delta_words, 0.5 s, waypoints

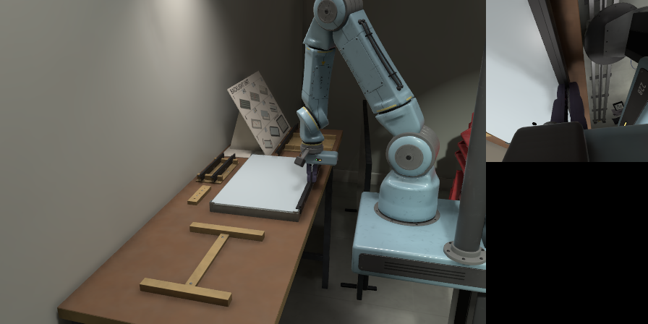R 196 538 1274, 0 100 0, 95 0 -30, 4. Base. Camera 583, -1 35 94, 100 3 0

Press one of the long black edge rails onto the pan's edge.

R left 1 down 5 near 1 tipaway 0 close 4 B500500500
